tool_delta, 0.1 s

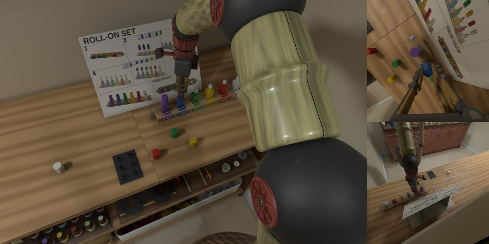R 32 689 619, -1 100 0, 9 0 100, 23. Base. Camera 796, 5 82 57, 100 -6 0

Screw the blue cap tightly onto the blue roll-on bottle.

R499501503500500527511 B500500500
